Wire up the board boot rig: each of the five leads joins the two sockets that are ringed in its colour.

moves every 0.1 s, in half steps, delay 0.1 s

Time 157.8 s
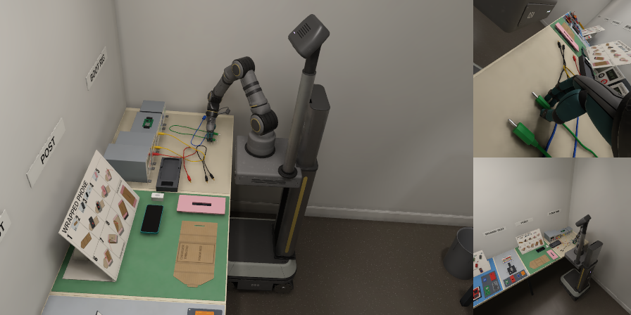C540 R488827668500600500479500402013t513526604i520553606m505550605e522717660

Rt500504500i500493499m500495500
Rt500499500i500493499m500495500
Rt500504499i499497499m500499499
Rt501510497i498497498m500498498
Rt502515495i498496498m499497497
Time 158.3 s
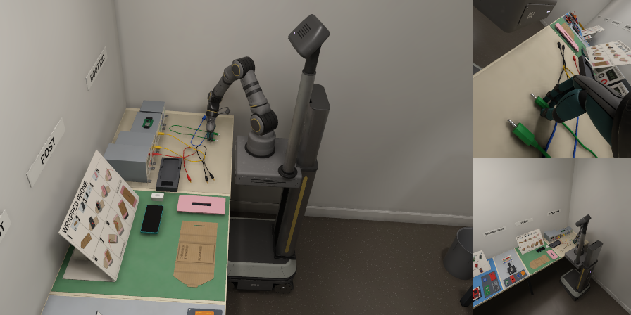C540 R488827668500600500479500402008t512526605i521548606m506546605e522717660

Ri499495498m499495498
Ri499494498
hold
hold
R496480500506506499500
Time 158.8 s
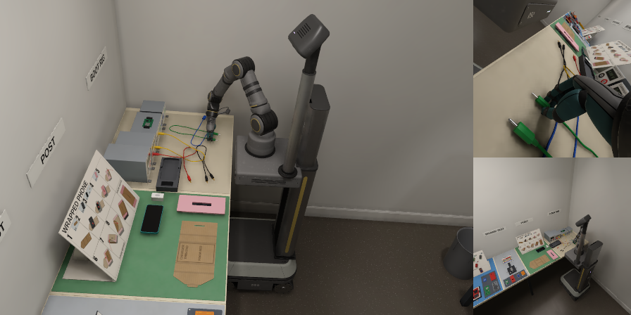C540 R488827668500600500479500402006t513528604i520548605m505546605e522717661

R491452499512512496500
R485416498519518493500
R482390498524524492500
R478368498528528489500
R476354497529532488500
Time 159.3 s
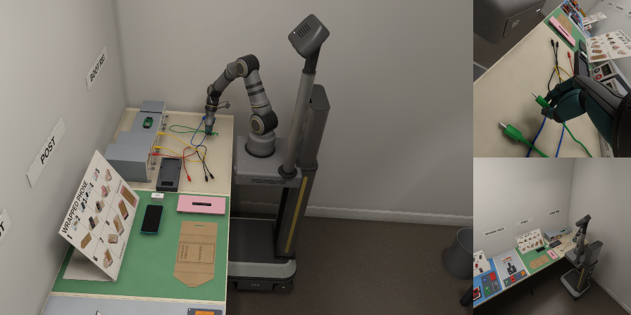C540 R486812668505599512467513406006t513529604i520548605m505546605e530706646

R472352496527540484500
R469362500525550483500
R465402504516560486500
R462444504508568491500
R461480506500574496500
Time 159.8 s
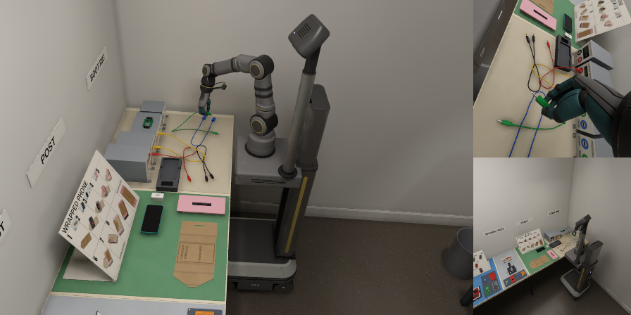C540 R480782668524594524436534431006t513529604i520548605m505546605e540700634

R461494506498576496500
R462500507497576498500
R462500507498576499500
R464500505497576501500
R465500506497576501500
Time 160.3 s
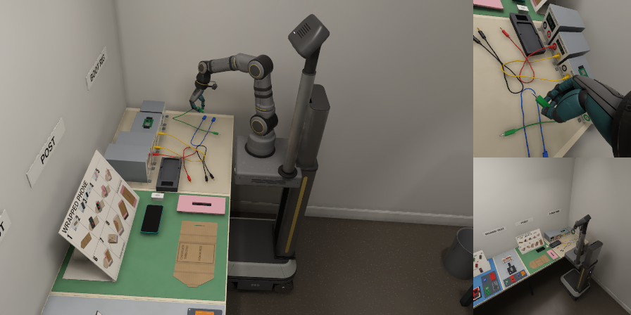C540 R472782669535594507411535472006t513529604i520548605m505546606e538701634

R465502506497574501500
R465500506497574501500
R465500506499574502500
R465500506499576502500
R465500506499576502500
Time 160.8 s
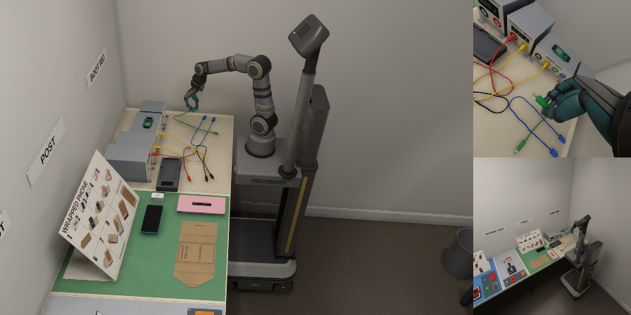C540 R465782670532594485409534524006t513529604i520548605m505546606e536701634

R468500506496576502500
R468500506498576503500
R468500506498576503500
R466500505499576502500
R467502503499576502500
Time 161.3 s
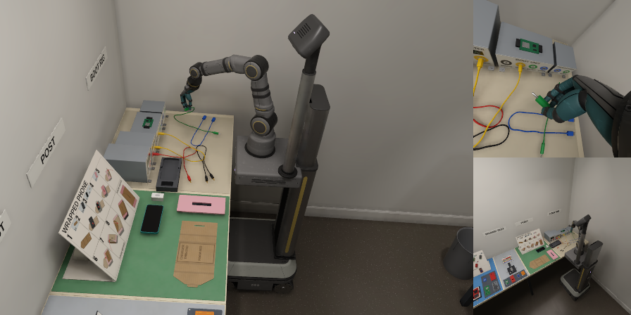C540 R457782670516594469437534570006t513529604i520548605m505546606e532702634

R467516503502574504500
R467538503506572506500
R466580502512564507500
R466616502517554506500
R469630500520540506500
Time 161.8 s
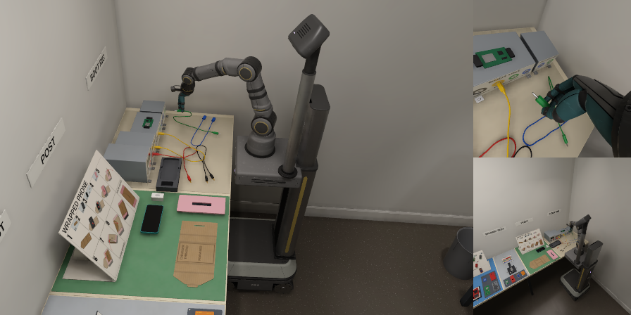C540 R449791671496595469481530594006t513529604i520548605m505546606e522706633

R475622498518530505500
R482598498516522505500
R487572501512516503500
R492542502506510502500
hold
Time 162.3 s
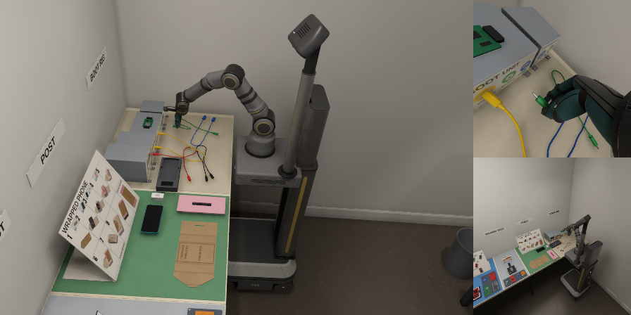C540 R444814671488598482499518598006t513529604i520548605m505546606e508714630

hold
hold
R485502502501502491500
R467504503501504484500e470530514
R455506504501504477500
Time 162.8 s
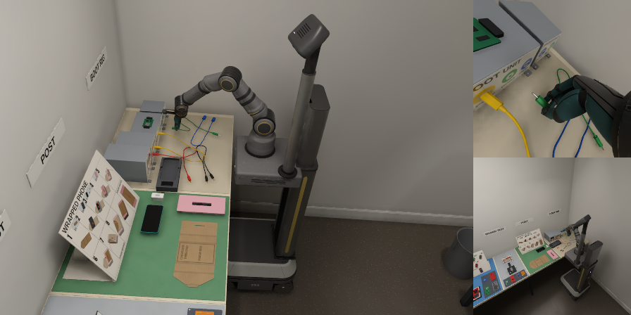C540 R442816671492598483502517599006t513529604i520548605m505546606e505717630

R453504503499504476500
R458504502498502480500
R467502500499502487500
R474502500
R478500501
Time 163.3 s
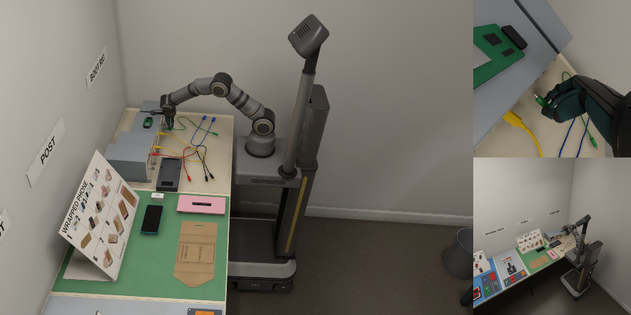C540 R433816672505598483507517598006t513529604i520548605m505546606e497726633

R481500500
R483500501
hold
R494498501500500500500
hold
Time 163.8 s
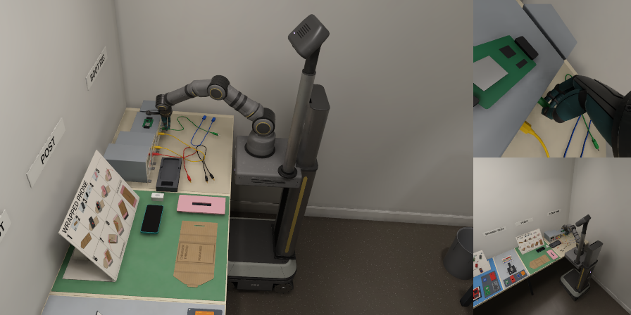C540 R430817672505598483507517598006t512529604i520548605m505546606e495729634

hold
R497500501
hold
Rt502513496i498492497m500493496
R494500501t502515495i498491497m500492496
R490500501
R486500500
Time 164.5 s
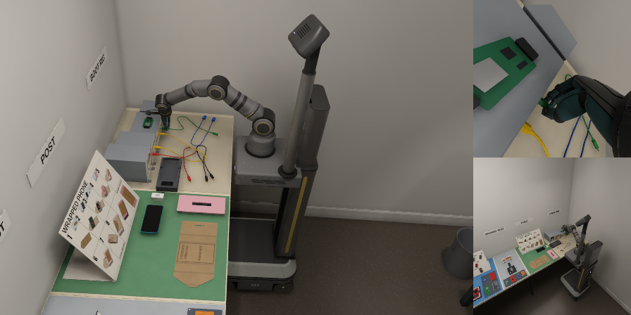C540 R430816672505598483507517598005t511529604i520548605m505546605e495730634

R484500499t503516495
R482498498
R483498497
R482498495
R478500493
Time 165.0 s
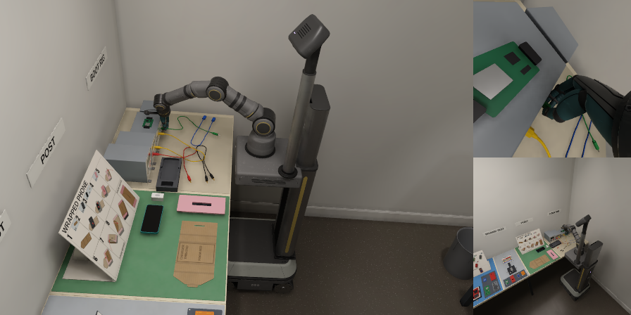C540 R429816672506598483507517598005t510529604i520548606m505547606e494732634

R475500494
R474500493
hold
hold
R492500497
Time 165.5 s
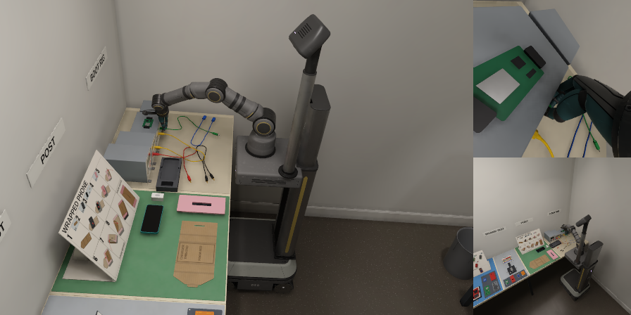C540 R427816672506598483508517598006t510530604i520548606m505547606e493733634

R498500499
R504500500
R506500502
R504500500
Rt502513495i499492497m499493496
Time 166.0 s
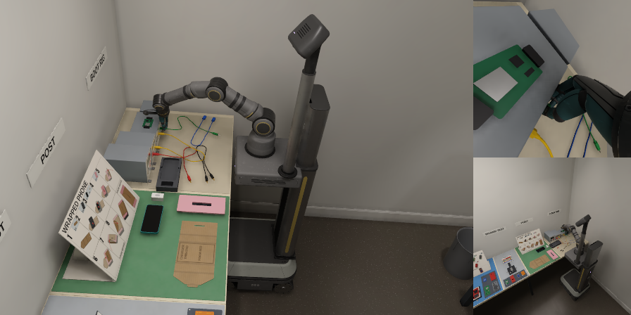C540 R428816672505598483507517598005t511529604i520548606m506547606e494731634

Rt501510496i499493497m499495497
Rt501511496
Rt501513496i498492497m500494497
Rt501511497i498494498m500495498
Rt500504499i499498499m500498499
Rt500499500i500501500m499500500
Rt500498500m499501500
Rt500498500i500502500m500502500
Rt500498500i500502500m500503500
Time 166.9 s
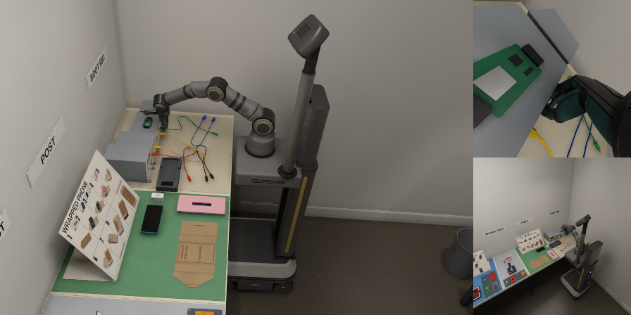C540 R428817672505598483507517598010t512527604i520550606m505548606e494731634

Rt500495500i500507500m500507500
Rt501492500i500509500m500511500
Rt501494500
hold
hold
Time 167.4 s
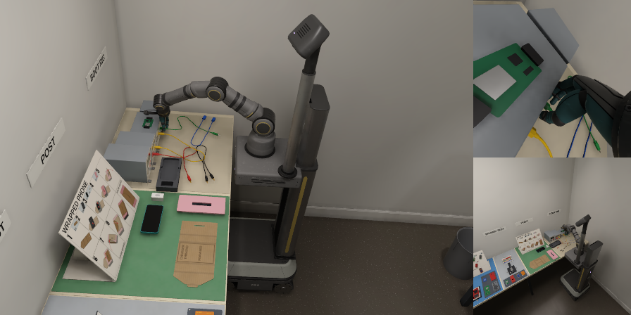C540 R428817672505598483507517598027t512520604i520559606m505559606e494731634

hold
R502496501
R507484500
R514468500501500503500
R529454499502502508500
R540450500501502513500
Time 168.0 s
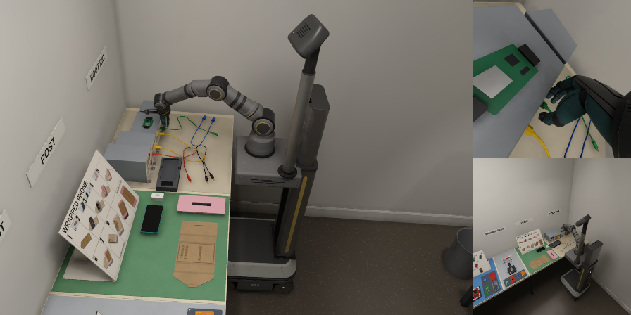C540 R429813672504598483507517598028t512519604i520560606m505560606e497726633

R543456499500504514500
R536466499500502512500
R522480499500502507500
R509490501
hold
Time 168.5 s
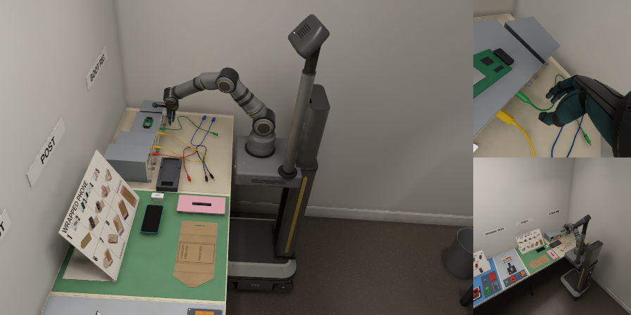C540 R437805671495599484507517598028t512519604i520560606m505560606e505717631

hold
R505476503496494500500
R511450505490488501500
R521418508481482500500
R530400509477474499500
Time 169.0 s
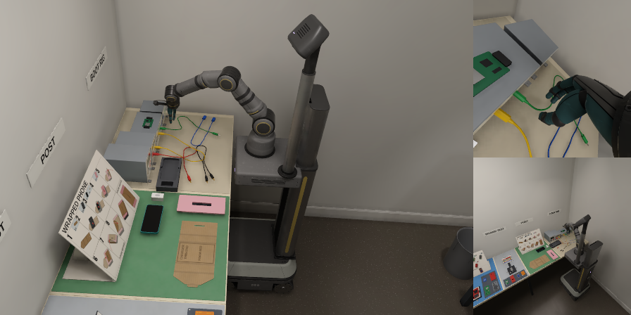C540 R438798672496598478501522598028t512519604i520560606m505560606e510713633

R536400511478458498500
R540414511482440495500
R541446509489430495500
R539476510495426497500
R535494508499426497500
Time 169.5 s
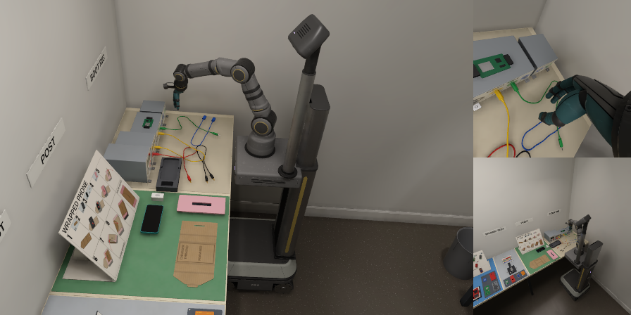C540 R447782674510594468462533586028t512519604i520560606m505560606e523706636

R535500508499426497500
R536500506499424497500
R536500506501424498500
R536500506500424500500
R537500505500424500500
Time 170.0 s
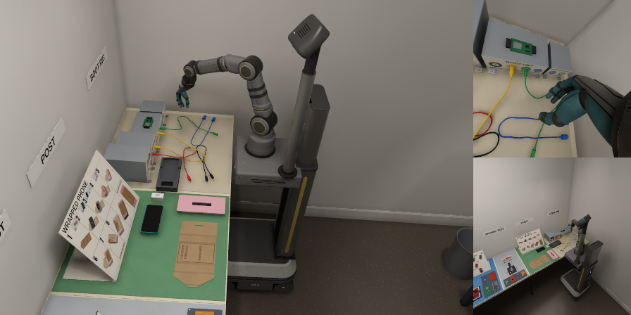C540 R456782675527594480422534552028t512519604i520560606m505560606e530703638

R536500506501424498500
R537500505501424498500
R539500506501426498500
R539500506500426500500
R539498506500424500500
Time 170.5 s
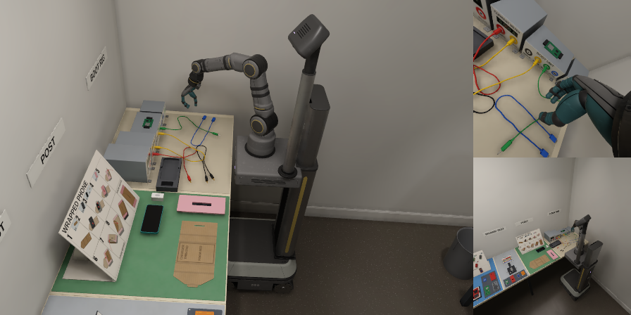C540 R464782677534594496406534506028t512519604i520560606m505560606e534703638

R539498506501424498500
R540500504501424498500
R540500504501424498500
R539500506500424500500
R541502507500426500500
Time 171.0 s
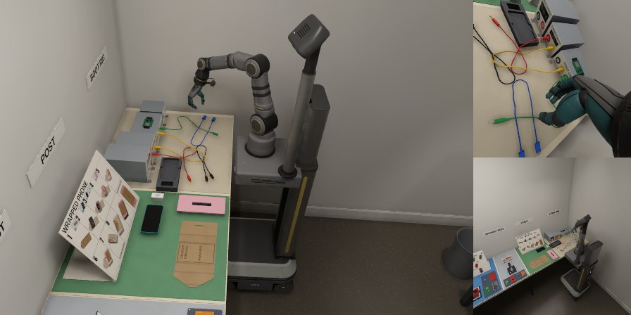C540 R474782679529594518421534449028t512519604i520560606m505560606e536702639

R542520508495426504500
R544544509490430508500
R543586511479438515500
R542618512471450520500e480532577
R537632512467462519500
